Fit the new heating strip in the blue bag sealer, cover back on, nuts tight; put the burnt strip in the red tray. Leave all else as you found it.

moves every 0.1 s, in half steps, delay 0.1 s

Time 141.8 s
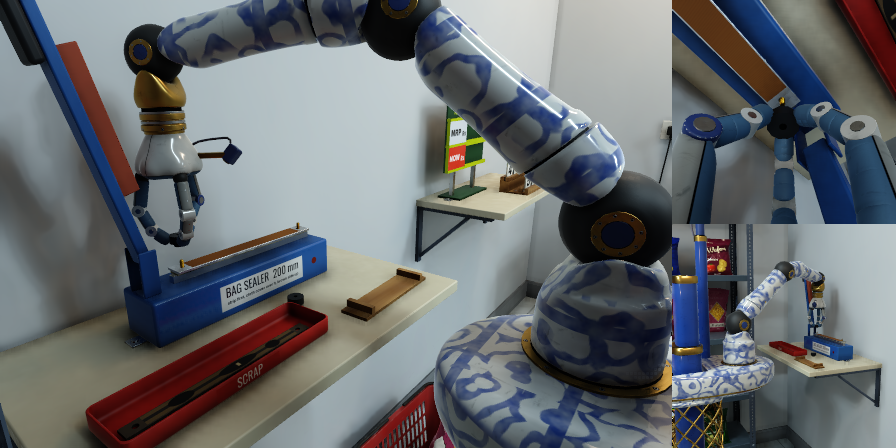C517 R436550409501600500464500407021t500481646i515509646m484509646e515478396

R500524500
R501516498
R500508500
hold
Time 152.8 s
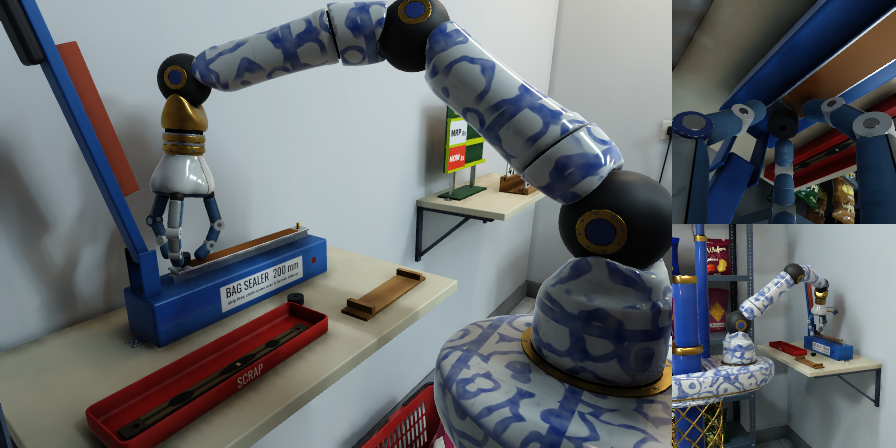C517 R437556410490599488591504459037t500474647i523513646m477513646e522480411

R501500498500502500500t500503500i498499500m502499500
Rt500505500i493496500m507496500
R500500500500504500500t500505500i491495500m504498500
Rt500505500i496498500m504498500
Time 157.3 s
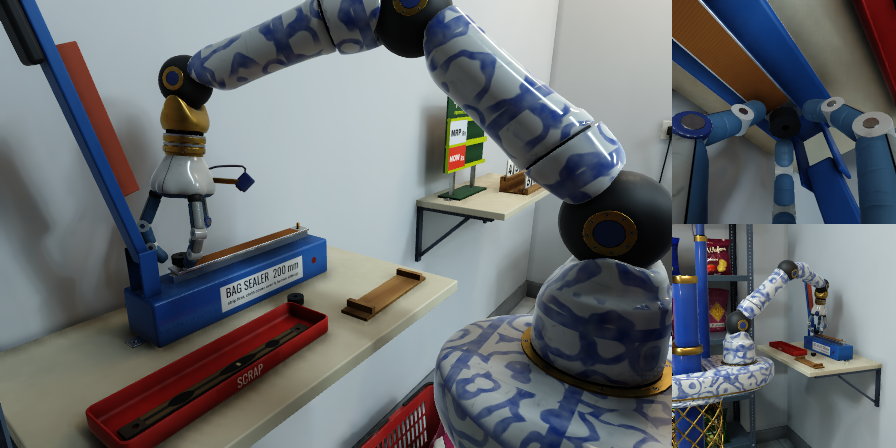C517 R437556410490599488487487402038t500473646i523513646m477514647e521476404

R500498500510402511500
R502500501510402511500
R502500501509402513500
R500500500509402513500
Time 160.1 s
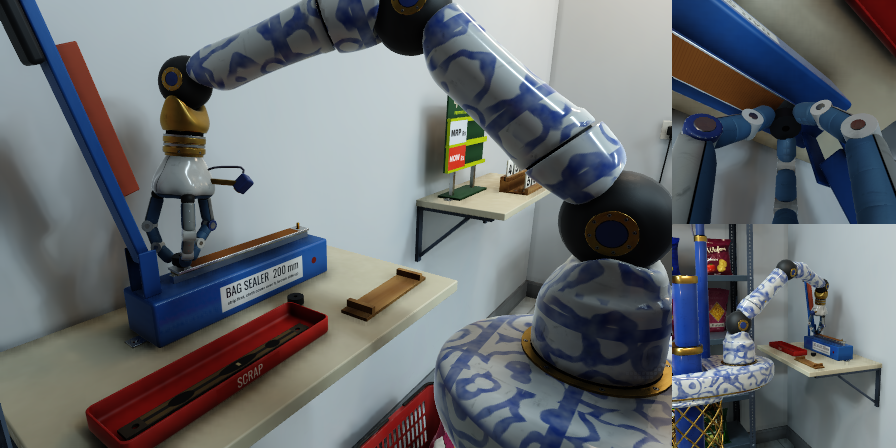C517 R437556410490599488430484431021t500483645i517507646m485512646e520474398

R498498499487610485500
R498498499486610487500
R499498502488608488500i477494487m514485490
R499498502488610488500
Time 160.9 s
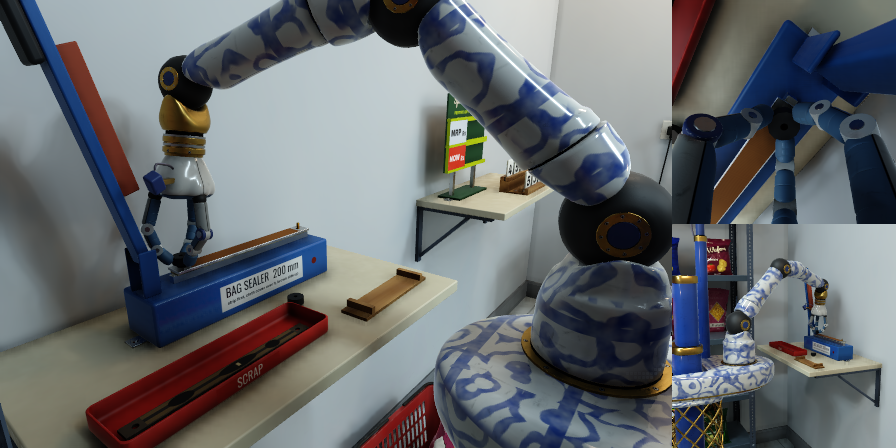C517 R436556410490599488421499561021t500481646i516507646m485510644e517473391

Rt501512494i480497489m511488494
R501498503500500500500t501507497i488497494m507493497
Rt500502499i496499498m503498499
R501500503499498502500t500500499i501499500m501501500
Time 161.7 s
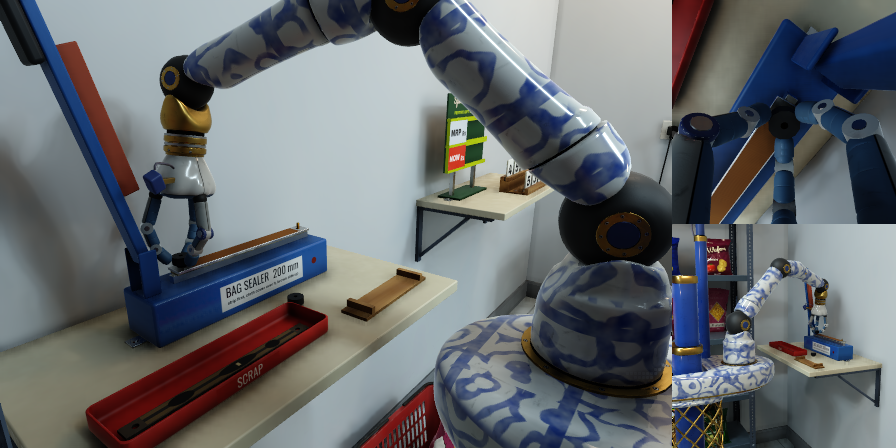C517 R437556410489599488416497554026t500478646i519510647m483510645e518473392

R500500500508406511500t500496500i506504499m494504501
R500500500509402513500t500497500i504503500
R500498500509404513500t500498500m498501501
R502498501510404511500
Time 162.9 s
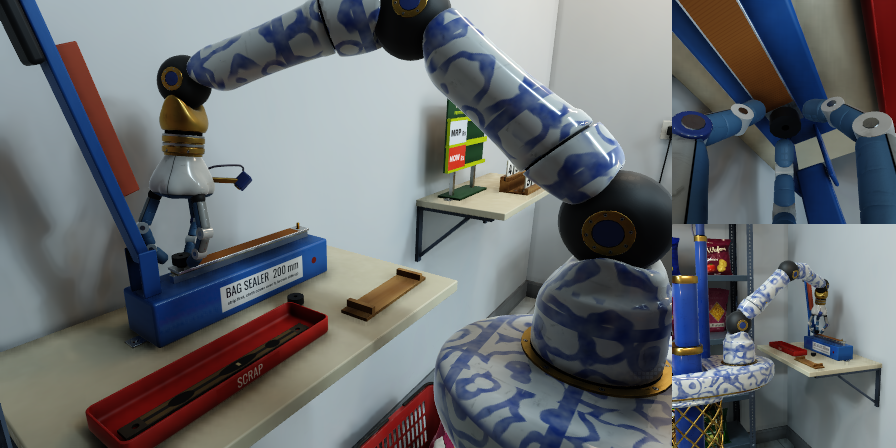C517 R437556410490599488506488401038t500473646i524513646m477513646e521477405

R500500500510404511500
R500498500509402513500
R502500501509402513500
R502500501510410511500
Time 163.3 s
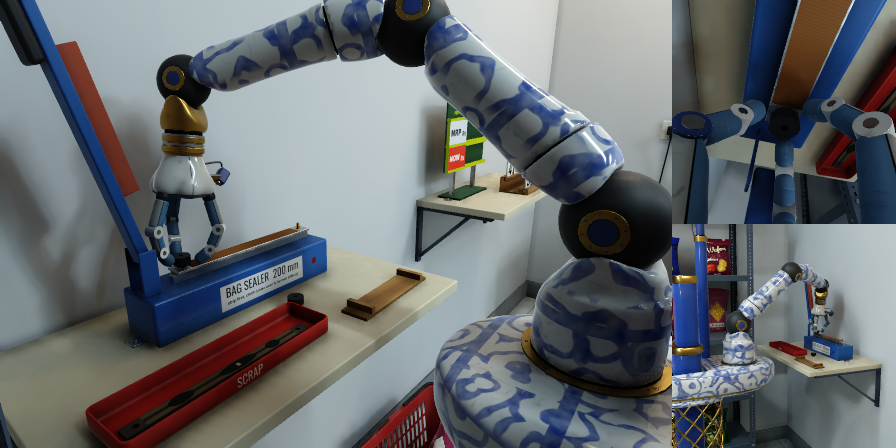C517 R437556410490599488572499431038t500473646i524513646m477513646e522479409

R500500500505444507500
hold
R500500500500498500500
R501498498
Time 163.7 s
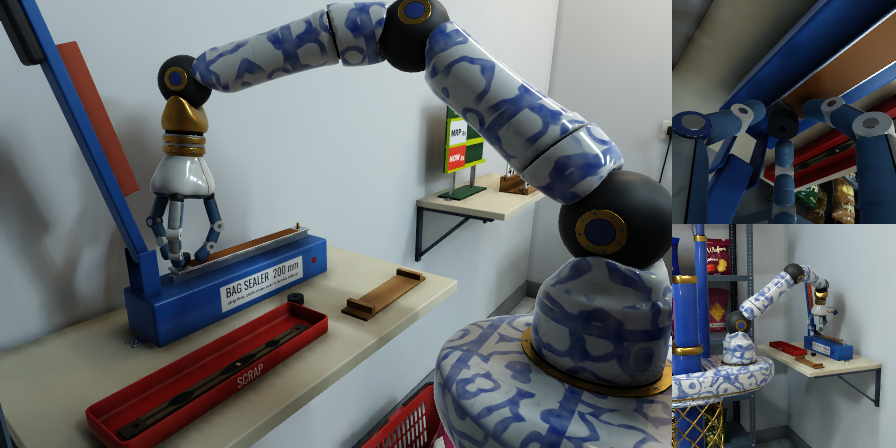C517 R437556410490599489591504459038t500473646i524513646m477513646e522480411

hold
hold
R500500500t500505500i495498500m504498500
R500500500500502500500t500510500i491495500m508495500
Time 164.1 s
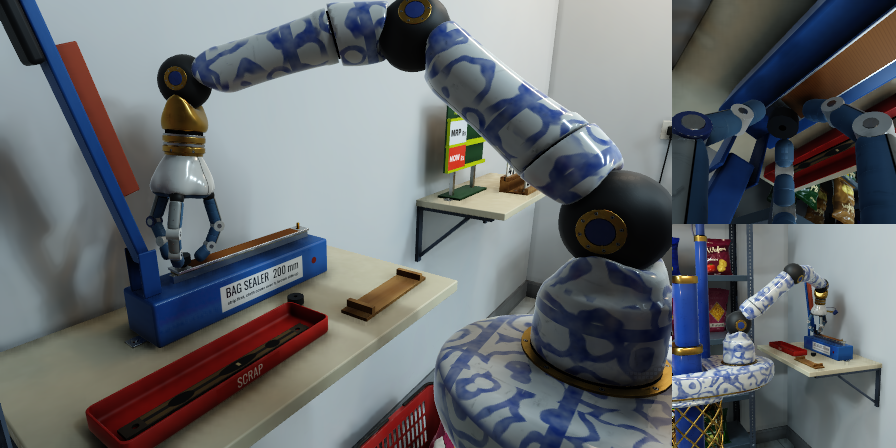C517 R437556410490599489591504459036t500474646i523513647m478513646e522480410

Rt500504499i495497498m504497499
R500500500500502500500t500501500i499499500m500499500
R500500500500502500500i497498500m498501500
R500500500500504500500t500506498i494496498m507496497
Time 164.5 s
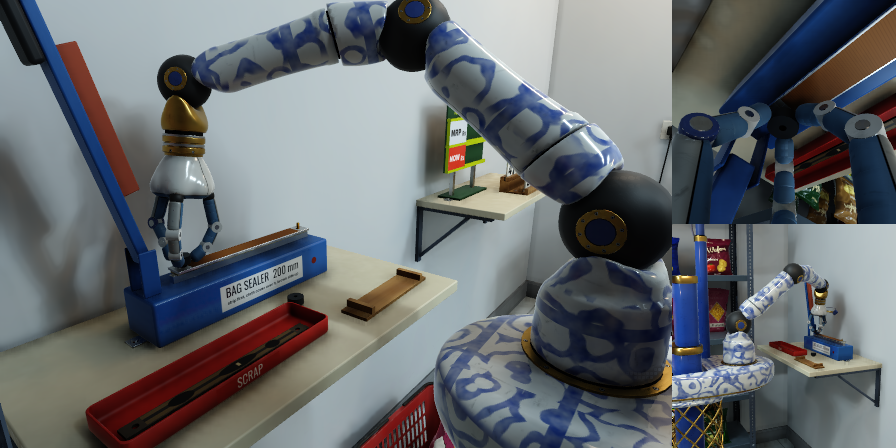C517 R437556410490599489590504457027t500479646i518510646m480512646e522480410

Rt500512495i486492493m515491493
R500500500498510499500t500510497i490494495m512493495
R500498500495548493500t500510496i488494494m513492494
R502498501492588489500t500510496
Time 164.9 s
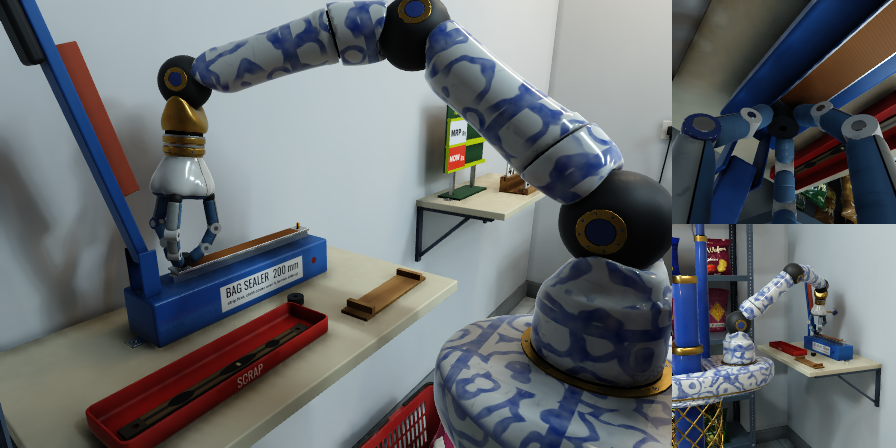C517 R437556410491599488582501442022t500481646i516509646m482511646e522479409

R500500500490606489500t500511495i486493493m514491493
R500498500489610486500t500512494i484491491m516489491
R500498500487610485500t500513494i482490490m518488490
R500498500489608486500t500514494i481490489m519487489
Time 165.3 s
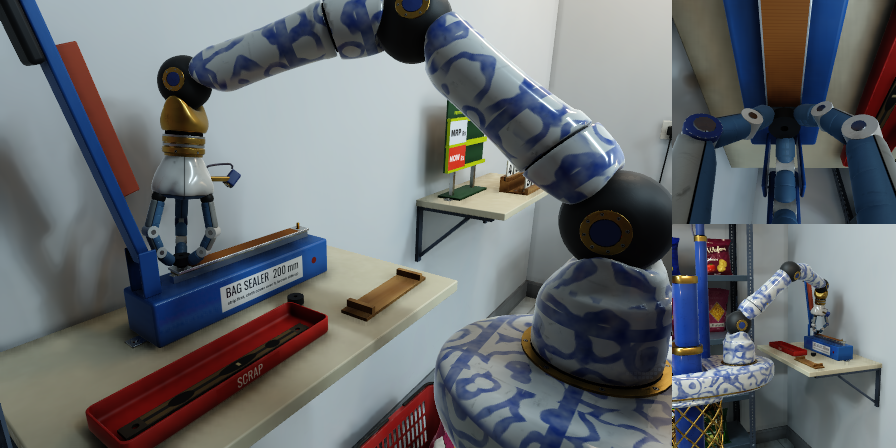C517 R437556410491599488514490402022t500482645i516509646m483511646e521477404

R500498500489608486500t500513494i480490488m518487489
R500498500488610488500
R500498500488610488500
R500498500488608488500
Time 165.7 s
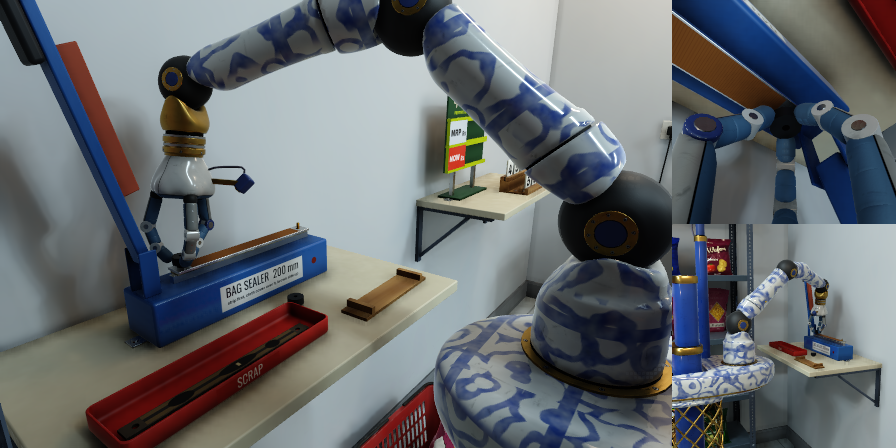C517 R437556410490599488437484424021t500483645i517509647m484511646e520475400

R500498500487610485500
R500498500487610485500i478490486m516487490
R500498500488610488500
R500498500488608488500
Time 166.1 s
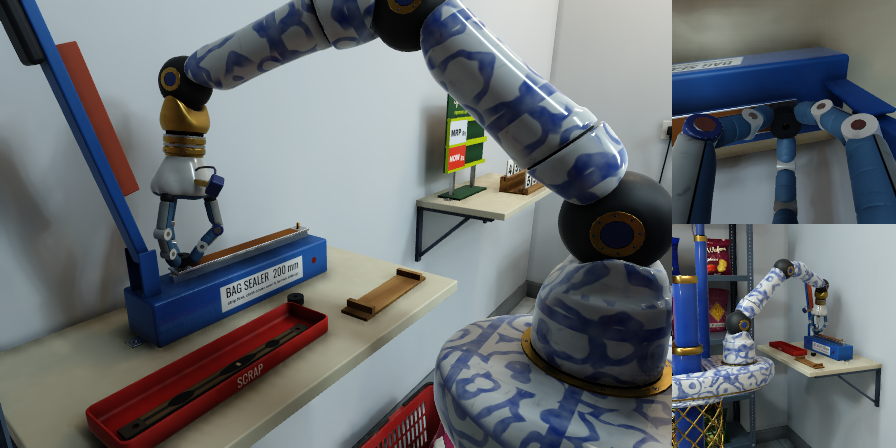C517 R437556410490599488401489496021t500482645i518508647m485511645e518474395

R500498500488610488500i477491486m514488491
R498498499488602488500
R500498500493564492500
R500498500496524498500t501514494i476492486m513488493
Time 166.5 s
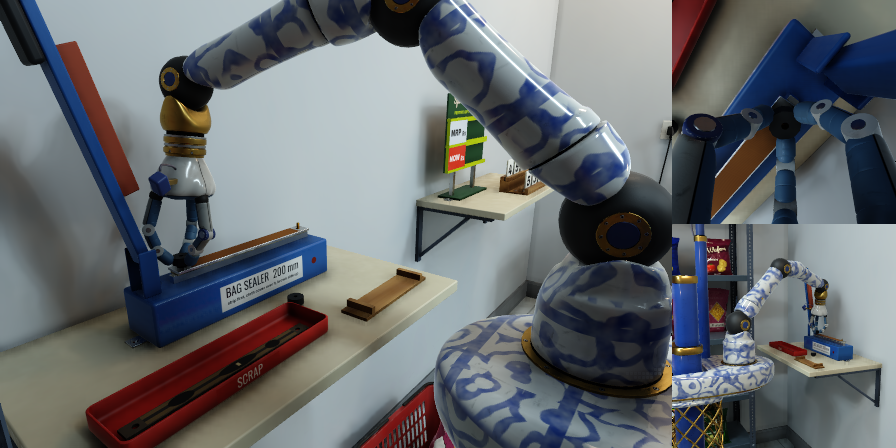C517 R437556410490599488420499560021t500482646i517508647m485510644e517473391

R500498500
Rt501509496i482496490m507492497
Rt501507497i487496493m506494498
Rt500503499i496498498m503498499
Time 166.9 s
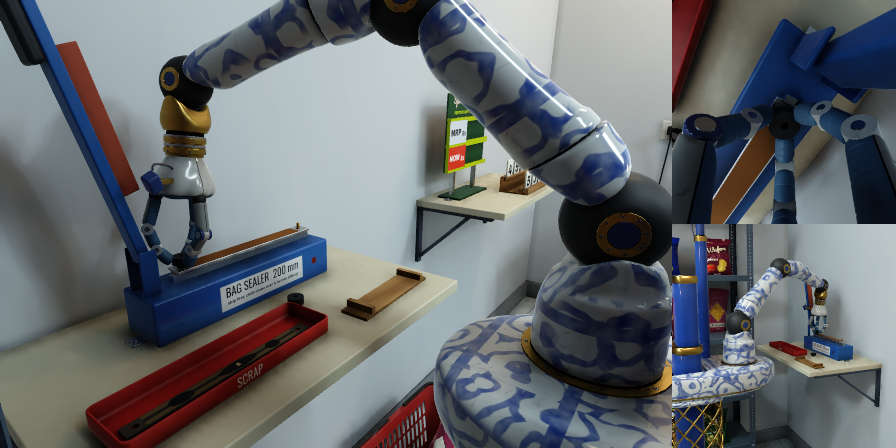C517 R437556410489599488421499562022t500481646i516509647m484510645e517473391

R500500500500498500500t500500499i501499500m501500500
R500500500500496500500t500499500i502500500m500501500
R500500500499488502500t500499500i502500500m499501500
R500500500504456506500t500498500i502501500m498501500
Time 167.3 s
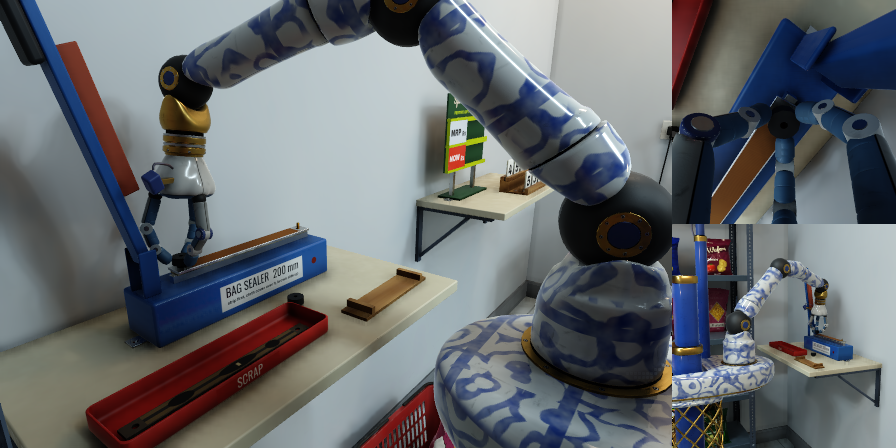C517 R436556410489599488419498558026t500479647i519509647m483511645e517473391

R502500501508422511500t500495500i505503500m496503500
R500500500510406511500m494503501
R500500500510402511500i503503500m496502501
R500500500510402511500m498500501
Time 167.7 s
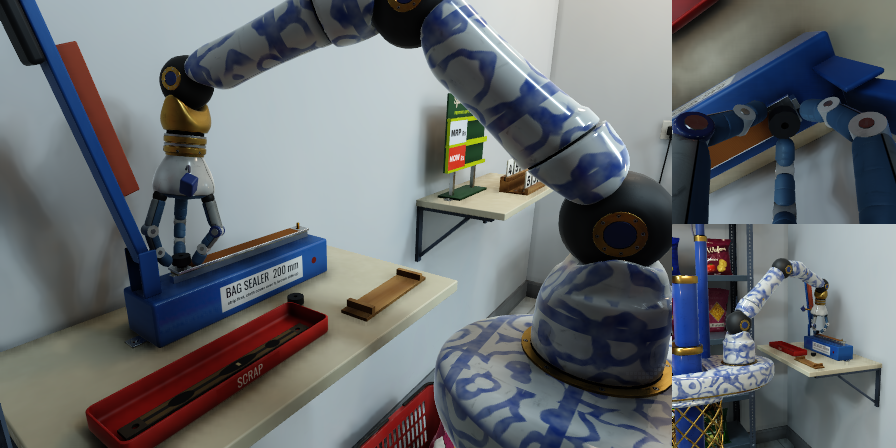C517 R436556410489599488401489497036t500474647i523512647m478514646e518474395

R502498501510402511500t500499500m499500501
R500498500510404511500
R500500500510404511500
R502500501510402511500
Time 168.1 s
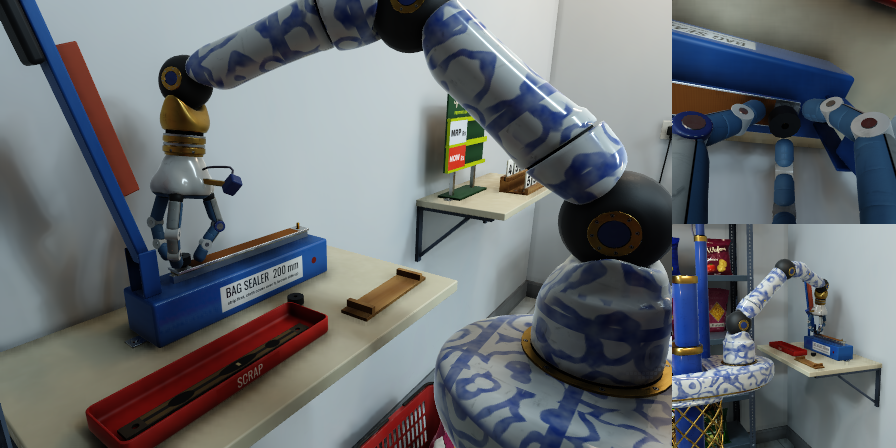C517 R436556410490599488430484431037t500473647i523513647m477514647e520475399

R502500501510402511500
R500500500507402512500
R500500500507404512500
R500500500510404511500
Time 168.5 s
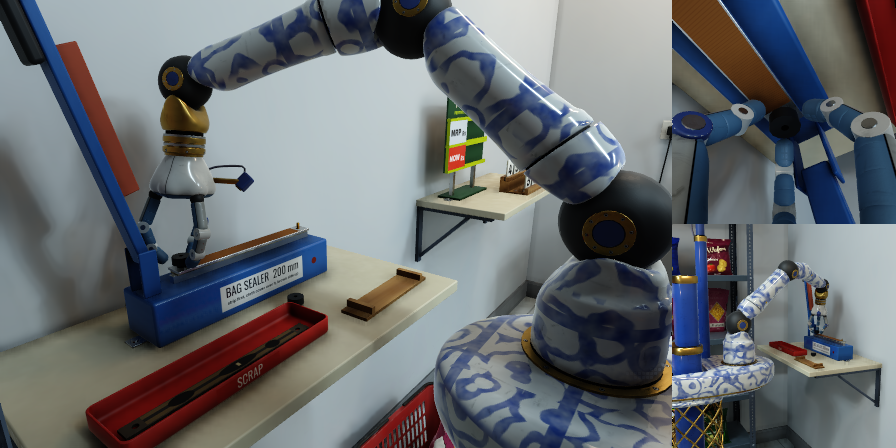C517 R437556410490599487497487401037t500473647i523513647m477514647e521476404

R500498500512402512500
R500498500509402513500
R502500501509404513500
R500500500510404511500
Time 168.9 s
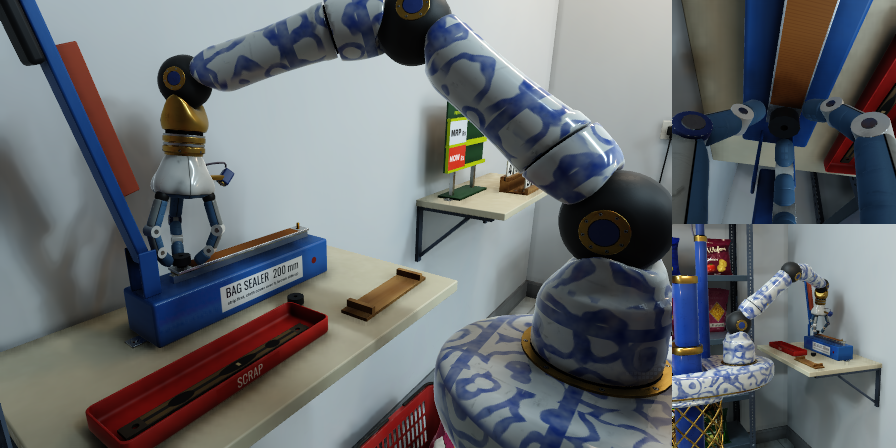C517 R437556410490599488565497424037t500473647i523513647m477514647e522478408

R500500500510408511500
R500500500505444507500
R500500500501480503500
hold
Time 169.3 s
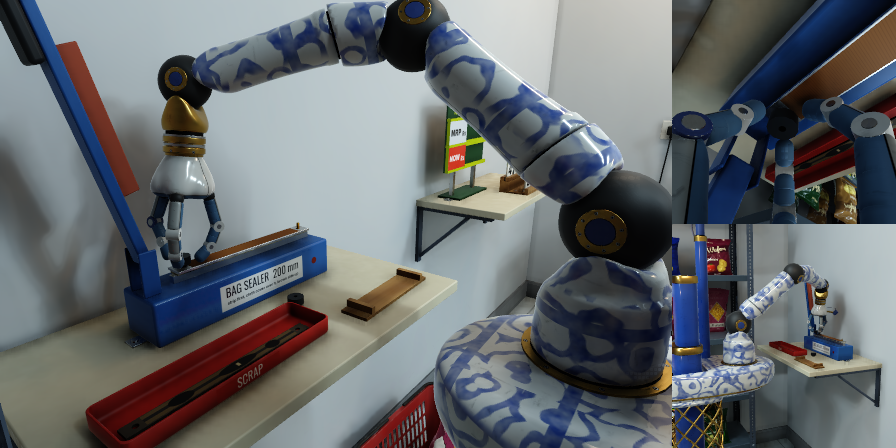C517 R437556410490599488591504459037t500473647i523513647m477514647e522480411

hold
Rt500503500i496498500m502498500
R500498500500502500500t500508500i495497500m507495500
R500500500500504500500t500505500i495497500m504497500
Rt500505500i494497500m505497500
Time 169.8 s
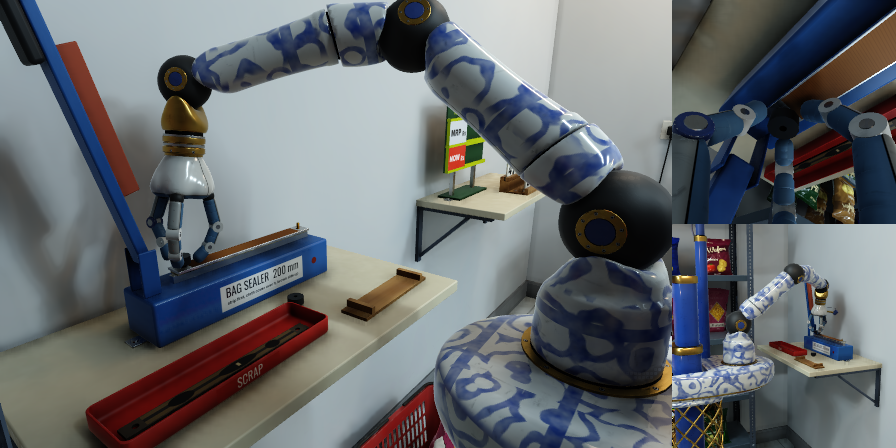C517 R436556410490599488591504458029t500478647i520511647m480511647e522480410

R502500501500502500500t500501500i498499499m502499499
R502500501500502500500t500505498i493497497m507496497
R500500500500504500500t500509495i488494493m513493493
R500500500499512497500
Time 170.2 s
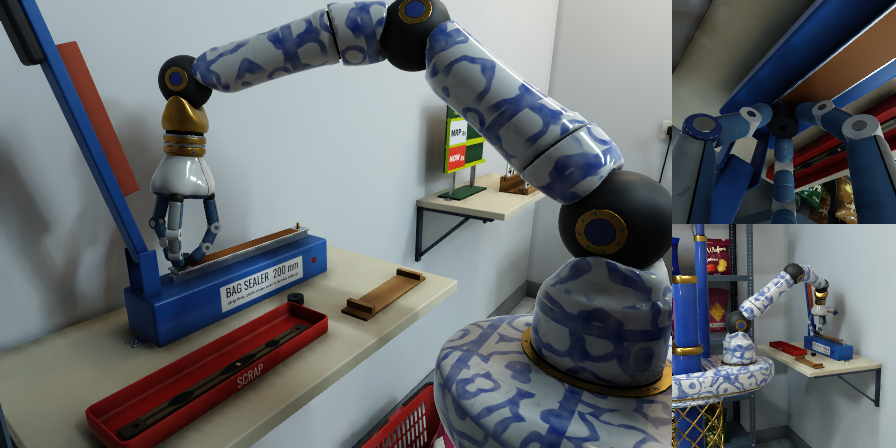C517 R437556410490599488590504456024t500481646i517509646m482510647e522479410

R500498500495548493500t500510496i488493494m514492493
R500498500492588489500i488493494m513491493
R500498500490606489500t500510496i487493493m514490493
R500498500489608486500t500511495i485491491m516488491
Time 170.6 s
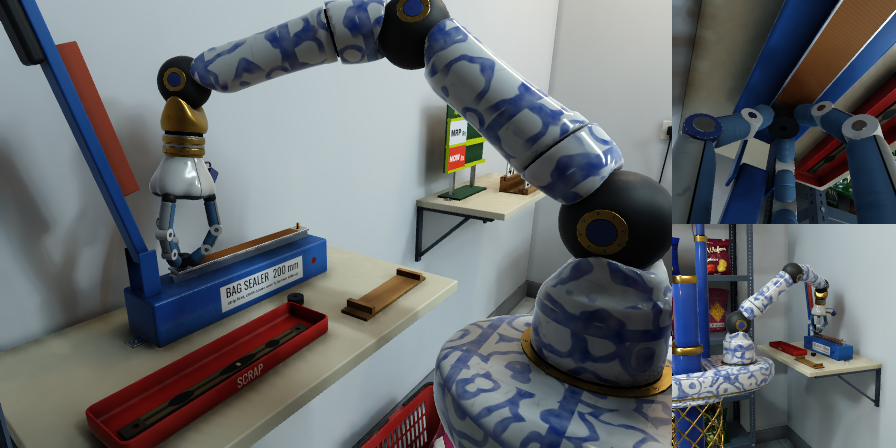C517 R437556410490599488553495415022t500482646i516509646m483511646e522478407

R500498500489610486500t500513494i482490490m517487490
R500498500489610486500i481490489m518486488
R500498500488608488500m517486489
R500498500488608488500
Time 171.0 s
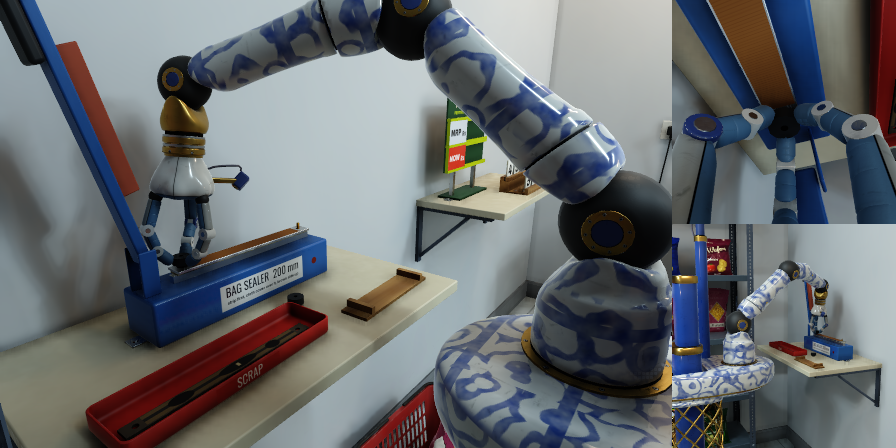C517 R437556410490599488483487402021t500483645i517509646m484511646e520476402

R500498500489608486500
R500498500487608485500
R500498500486610487500
R500498500488610488500i479490488m515485490
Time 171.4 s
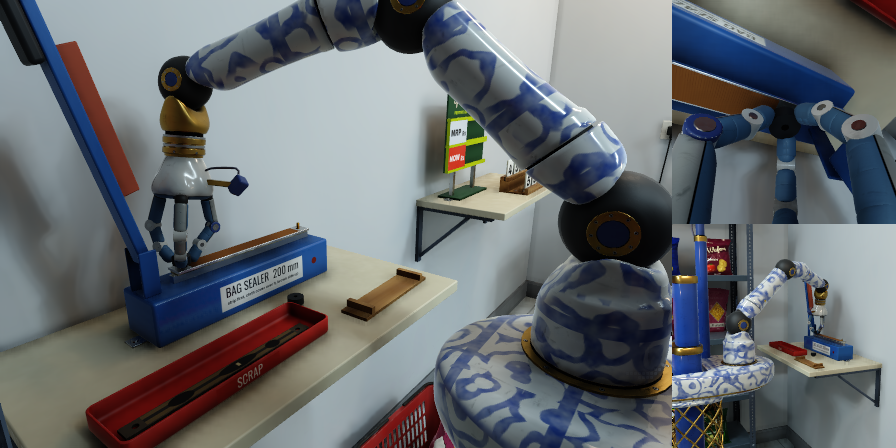C517 R437556410490599488417485447021t500482645i517509647m485511645e519474397

R500498500488610488500
R500498500488608488500
R500498500486610487500
R502500501488602488500
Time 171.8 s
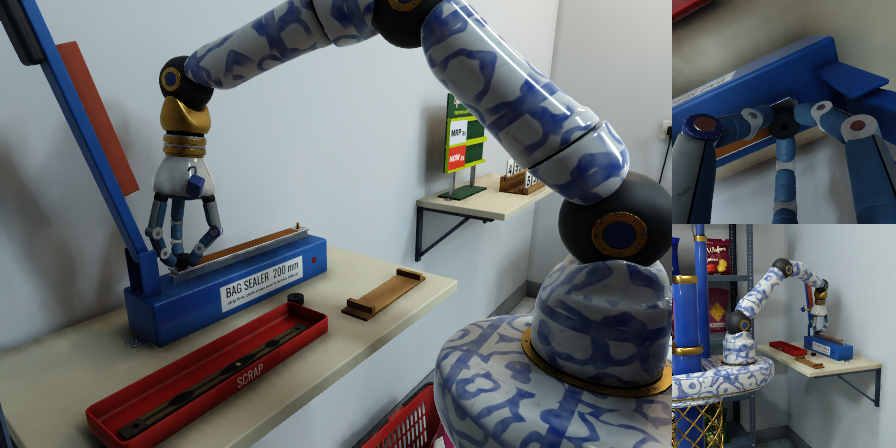C517 R436556410489599488404493526021t500482646i516509647m485510645e518473393

R502500501493564492500t500514493m514486491
R502498501496524498500
hold
Rm513486492
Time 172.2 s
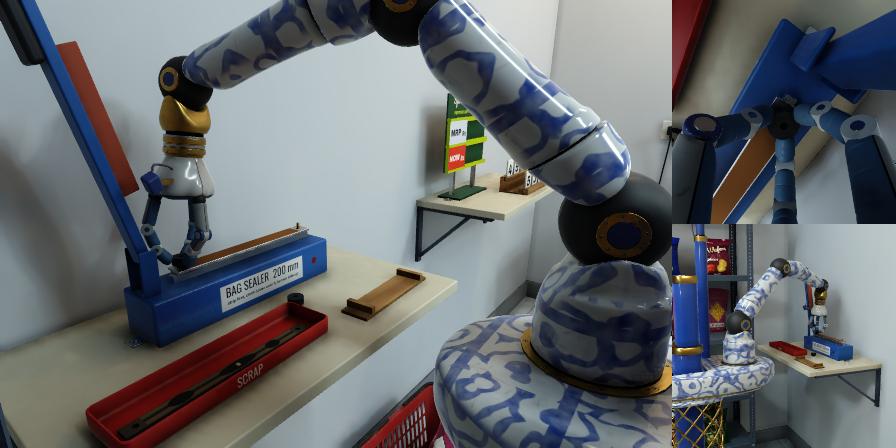C517 R436556410489599488421498562021t500481646i516509647m485510645e517473391

Rt500511495i485493491m510490495
R502498501500498500500t500504498i495497497m504496498
Rt500499500i501500500m500501500
R500500500500496500500t500499500i501501500m499501500
R500500500499488502500t500498500i501501500m498501500
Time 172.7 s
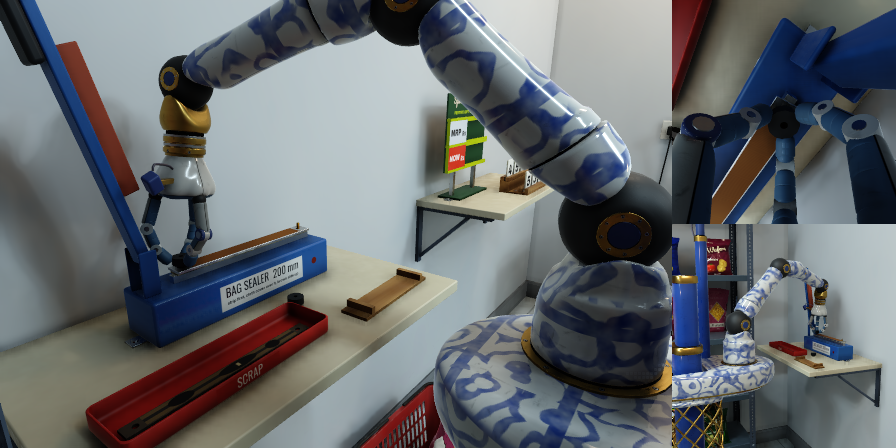C517 R437556410489599489420498560025t500480646i518510647m484511645e517473391

R500500500502456505500t500498500i501501500m498501500
R502500501506422510500t500495499i505503499m495502500
R501500498510406511500t500495500i506503499m495502501
R500500500510402511500i504502499
